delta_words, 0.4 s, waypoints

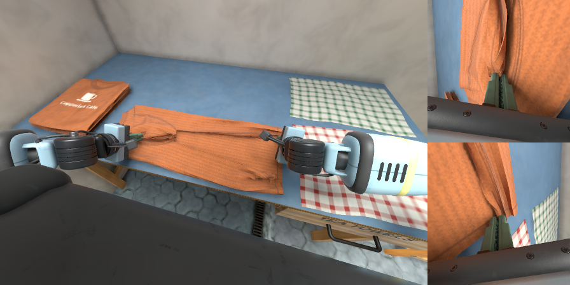R 248 427 317, 18 67 72, 17 -74 65, 3. L -283 427 329, 19 67 72, -17 74 -65, 3. Base. Head 14 54. Camera 1252, 0 81 58, 100 0 0

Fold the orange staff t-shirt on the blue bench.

R left 3 near 11 open 3 L left 1 near 2 tipaway 0 close 3 B500500500 E500499
